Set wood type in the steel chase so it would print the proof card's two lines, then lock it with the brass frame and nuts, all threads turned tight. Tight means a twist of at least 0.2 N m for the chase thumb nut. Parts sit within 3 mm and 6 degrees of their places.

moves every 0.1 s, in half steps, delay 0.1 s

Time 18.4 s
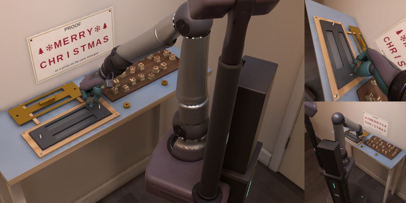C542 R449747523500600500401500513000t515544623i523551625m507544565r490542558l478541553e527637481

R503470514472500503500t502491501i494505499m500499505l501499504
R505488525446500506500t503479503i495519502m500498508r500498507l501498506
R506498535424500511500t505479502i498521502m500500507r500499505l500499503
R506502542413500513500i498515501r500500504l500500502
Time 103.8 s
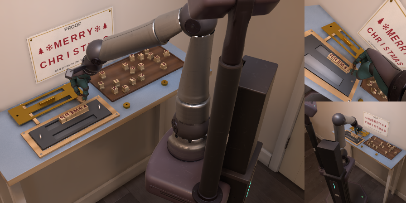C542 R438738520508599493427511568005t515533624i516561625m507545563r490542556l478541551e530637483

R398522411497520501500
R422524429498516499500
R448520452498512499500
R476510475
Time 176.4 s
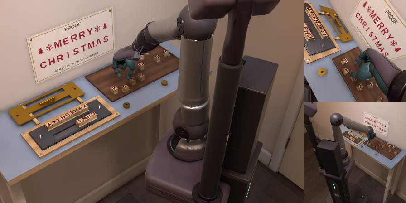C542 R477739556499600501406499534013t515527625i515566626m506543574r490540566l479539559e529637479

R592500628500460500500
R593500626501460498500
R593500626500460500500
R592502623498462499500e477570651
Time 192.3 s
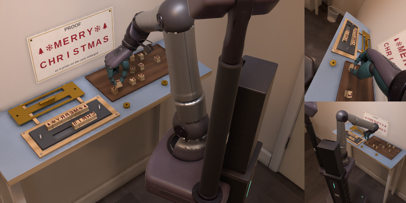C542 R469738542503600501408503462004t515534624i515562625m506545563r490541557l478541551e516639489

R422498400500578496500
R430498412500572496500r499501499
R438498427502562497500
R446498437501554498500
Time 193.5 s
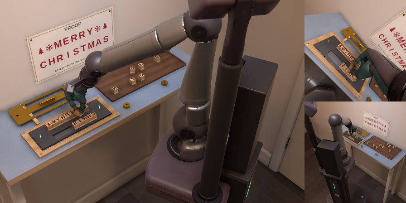C542 R438739504509599494420511559005t515534624i515562625m506545563r489543556l478542551e532637477

R460518455500540500500
R477512473500526500500
hold
hold
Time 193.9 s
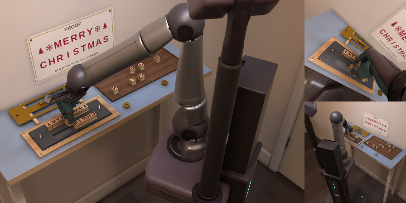C542 R432742497508599492435511576005t515534624i515562625m506545563r489543556l478542551e522638478

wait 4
R503498502
hold
R503500502
R503500502
hold
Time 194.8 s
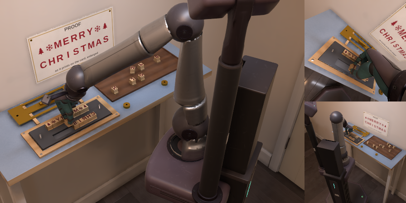C542 R432742497508599491436511576005t515534624i515562625m506545563r489543556l478542551e521638478

hold
R504506500
R508516498499500502500
R510524499
R508524503
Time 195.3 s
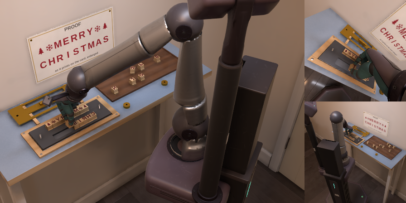C542 R432744497507599491436511576005t515534624i515562625m506545563r489543556l478542551e521638478

R505520503
R502516504
R501510503502500501500
R501506503504500505500
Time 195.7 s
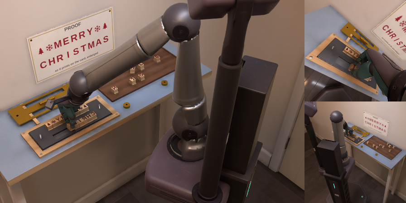C542 R433748497507599491436511576005t515534624i515562625m506545563r489543556l478542551e519638478

R503504499509500508500
R507504497512500510500
R508506495514500511500
R505506496512500510500
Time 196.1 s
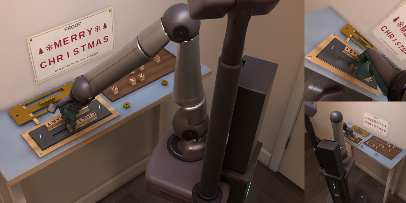C542 R433749497503600496436505577005t515534624i515562625m506545563r489543556l478542551e519638478

hold
R503502499
hold
hold
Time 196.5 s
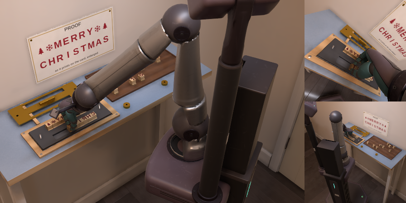C542 R433750497499600501436499577005t515534624i515562625m506545563r489543556l478542551e519638477

hold
Rt501508498i501492498
Rt500499500i500499500
Rt500498500i500502500
Rt500496500i500504500
hold
Rt500496500m500500501r500500501
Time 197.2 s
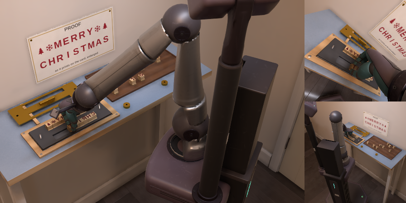C542 R433750497499600501436499577009t515532624i515564625m506545563r489543556l478542551e519638477

Ri499500500m500501503r501497503l500499501
Ri500499500m500498506r500498506l501498505
Rm500496506r500499504l500499504
Ri500499500m500499506r500500503l500500504
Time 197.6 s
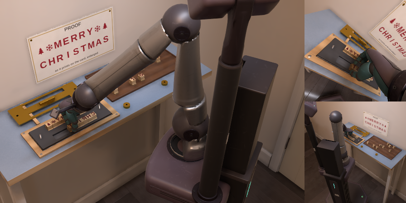C542 R433750497499600501436499577013t515528624i515567626m506545566r490540559l478541553e519638477

R503494499m500500505r500500502l501499504
R503488499m500501504r500500502
R504474505499502502500r500500502l501499503
R507456512500504500500r500500502
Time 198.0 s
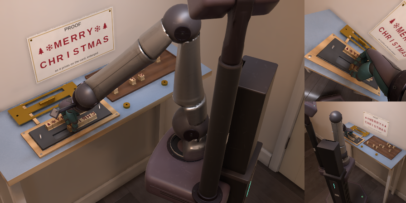C542 R433749497499600501436499577012t515528624i515566626m506543573r490540563l479539558e519638477

R521446535500510500500r500500502l500500501
R539448565500518500500r500500502
R559462600500528500500
R573480623498534499500
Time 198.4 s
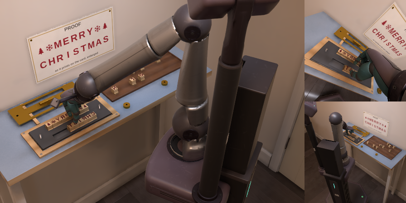C542 R436741502499600501440499580012t515528624i515566626m506543574r490540565l479539560e527637477

R580492635498538499500
R584498639498538499500
R584500639500540500500
R583500641501540498500
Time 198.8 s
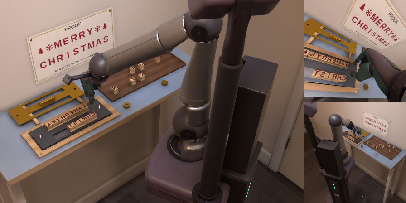C542 R449739524499600500458500591012t515528624i515566626m506543574r490540566l479539560e533637476

R583500641501540498500
R583500641501540498500
R584502639500540500500
R583506641500540500500
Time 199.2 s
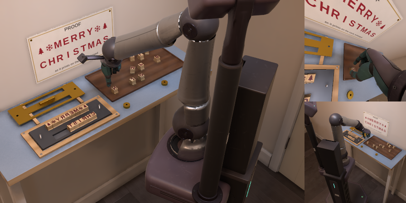C542 R463739548500600499481501598012t515528624i515566626m506543574r490540566l479539560e529637478

R582514636500538500500
R575522627501536498500
R563526602501530498500
R543522570503520499500
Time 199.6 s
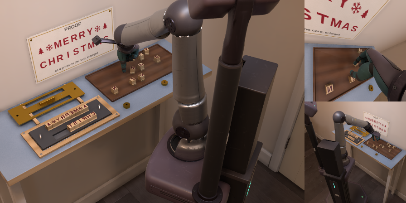C542 R477741572500600499504501600012t515528624i515566626m506543574r490540566l479539560e519638484

R525514540502512501500
hold
hold
hold
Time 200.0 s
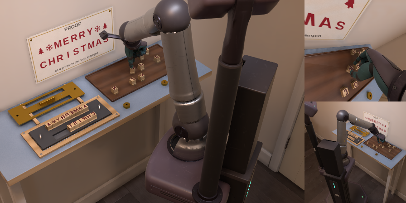C542 R482744581500600499513501599012t515528624i515566626m506543574r490540566l479539560e514640490

hold
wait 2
R499498497
hold
hold
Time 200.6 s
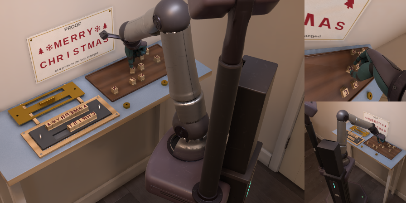C542 R482744581500600499514501599012t515528624i515566626m506543574r490540566l479539560e513640490

R501500498
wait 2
R504508500
R507520500501500498500
R507530500
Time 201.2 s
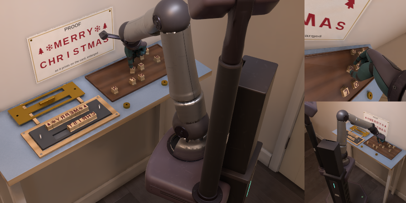C542 R482744581500600499514501599012t515528624i515566626m506543574r490540566l479539560e513640490

R504534498
R501526498
R501518498t500505500i501494500
R502508501
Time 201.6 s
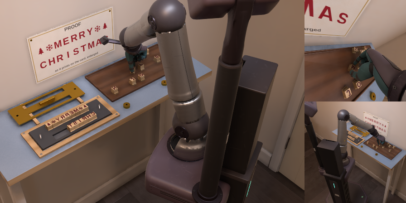C542 R482750581501600500514500599012t515528624i515566626m506543574r490540566l479539560e510641492

Rt500505500i501494500
Rt500501500i500498500
Rt501507498i501493498m500500499r500500499l500500499
Rt501513496i502487496m500500497r500500497l500500497
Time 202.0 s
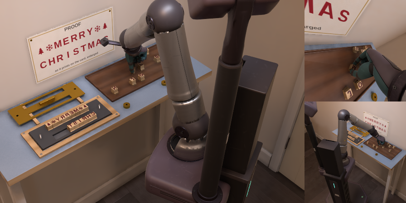C542 R482751581501600500514500599007t515531625i516561626m506543574r490540566l479539560e509642492

Rt501516495i502484494l501500497
Rm500500497r500500497
Rt501516495i502483494m500500497r500500497l501501497
Ri503484494m500500497
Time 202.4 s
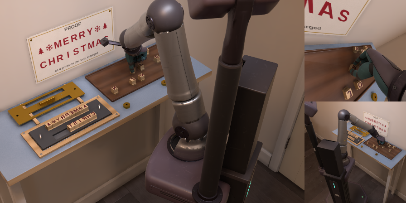C542 R482751581501600500514500599005t515532624i516560625m506544570r490540563l479539557e509642492

R501498498m500500497r500500497l500500498
R501492498m500500497r500501497l500500498
R501484498
R501464498t502517494m500500497r500501498l500501498
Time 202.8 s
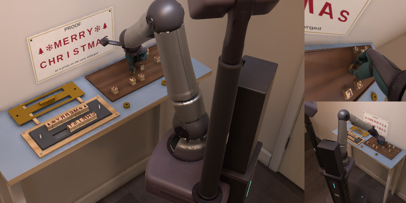C542 R482750581501600500514500599005t515532624i516560625m507544567r490540559l479540553e509642492

R499446494500494500500
R490436479500474500500t503516495m500501497r500501498
R479440463499452502500
R471460448497434501500r499501499l500501499
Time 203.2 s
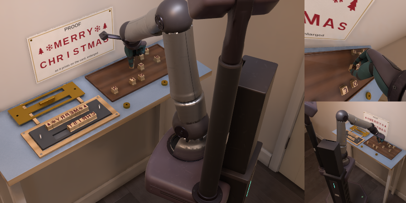C542 R481742579501600500506500600005t515532624i516560626m507544563r490541557l479541552e515640489

R466478442497426501500
R465492440498422499500
R467496441498422499500
R467498443498424499500e530498491
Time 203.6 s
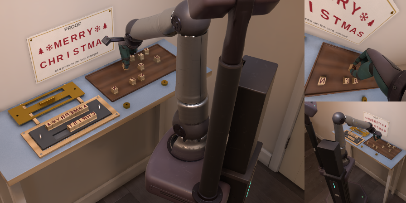C542 R475738569501600498463502593005t515532624i516560626m507545563r490542556l478542551e525638483

R467498443498424499500
R463500438498420499500
R459498434498414499500
R455498429497406498500
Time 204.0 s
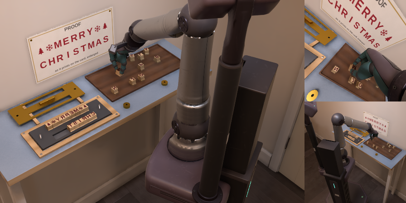C542 R470738559503600499426503567005t515532624i516560626m507545563r490542556l478542551e530637481

R452500424497398498500
R449500417497390498500
R446500413497386498500
R447500412499384497500
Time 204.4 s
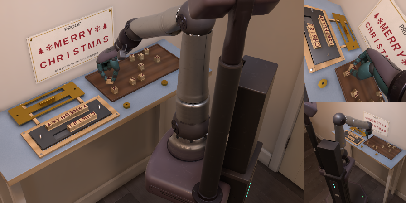C542 R461738546506600500401506513005t515532624i516560626m507545563r490542556l478542551e529638484

R449500410499384497500
R449502410499384497500
R449502410499384497500e466516564
R449500410499386497500
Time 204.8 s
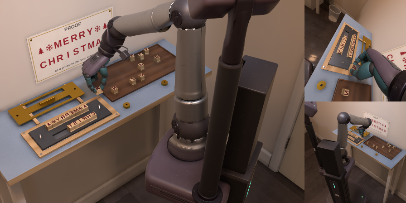C542 R452738531506600505416508447005t515532624i516560626m507545563r490542556l478542551e525639492

R450500411502386497500
R450500411502386497500
R450500411501386498500
R450502411501388498500
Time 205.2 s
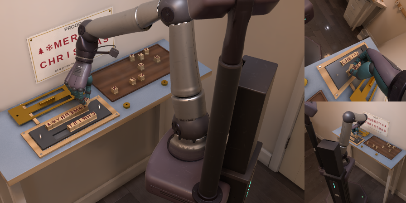C542 R443738515503600509469510405005t515532624i516560626m507545563r490542556l478542551e517642502

R452504412503388499500
R452512415503392499500
R455520421502398501500
R465524437502416501500
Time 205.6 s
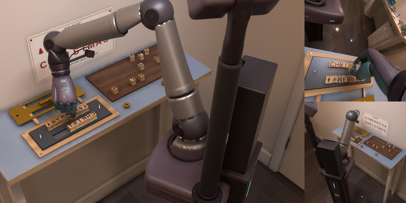C542 R434739500497599511535511407005t515532624i516560626m507545563r490542556l478542551e504648508

R476520456501442503500
R489512476502468501500
hold
R501502498
